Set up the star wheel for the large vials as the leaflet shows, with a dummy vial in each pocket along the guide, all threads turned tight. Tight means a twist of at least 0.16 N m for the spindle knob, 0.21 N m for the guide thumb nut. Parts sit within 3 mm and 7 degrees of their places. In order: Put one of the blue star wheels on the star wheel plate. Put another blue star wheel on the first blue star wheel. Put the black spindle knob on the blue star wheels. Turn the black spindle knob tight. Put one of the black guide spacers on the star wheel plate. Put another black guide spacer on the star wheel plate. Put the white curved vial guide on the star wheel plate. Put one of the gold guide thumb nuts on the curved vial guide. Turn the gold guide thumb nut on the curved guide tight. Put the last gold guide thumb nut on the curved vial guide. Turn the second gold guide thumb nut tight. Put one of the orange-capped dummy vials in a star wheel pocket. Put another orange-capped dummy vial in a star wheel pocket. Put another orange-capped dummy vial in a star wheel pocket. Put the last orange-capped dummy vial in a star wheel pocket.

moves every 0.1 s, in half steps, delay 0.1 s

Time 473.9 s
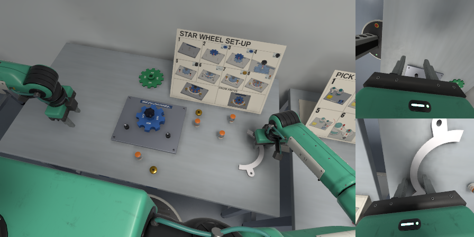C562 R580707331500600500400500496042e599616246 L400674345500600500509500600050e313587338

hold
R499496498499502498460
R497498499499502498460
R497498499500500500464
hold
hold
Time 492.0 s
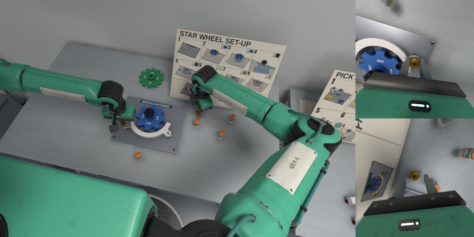C562 R517700370500600500534500406050e575620300 L440698350501600500406500533026e350620355

L496500500501620502500
L496500500501620502500e513462516
L496500502501620502500
L498500501501620502500
L498500501501620502500
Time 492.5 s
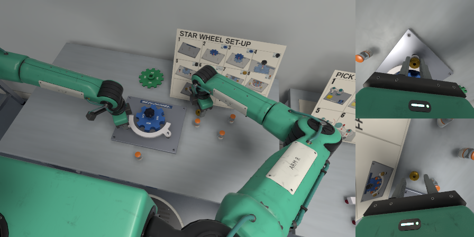C562 R517700370500600500534500406050e575620300 L440698351501600500487500599026e353611358

L498500501501620502500e519464514
L498500501501620502500
L499500503501620502500
L499500503503620501500
L501500502503618501500e520466511
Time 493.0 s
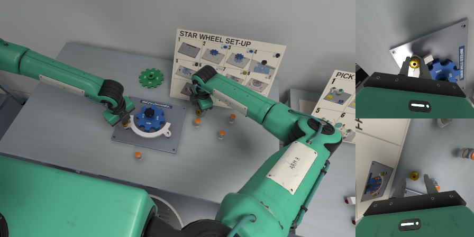C562 R517700370500600500534500406050e575620300 L440698351501600500583500556026e357603361

L500500500501620502500
L500500500501620502500
L500500500501620502500
L500500500501620502500e523470508
L500500500501620502500
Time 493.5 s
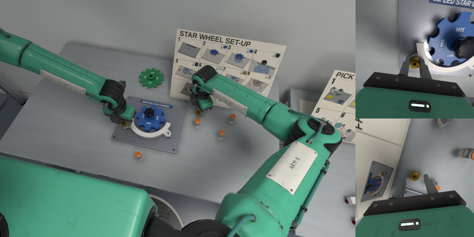C562 R517700370500600500534500406050e575620300 L441698351500600500587499451026e362594363

L499500498501620502500
L499500498502612499500e526474504
L499500498502570499500
L500500500501526502518
hold
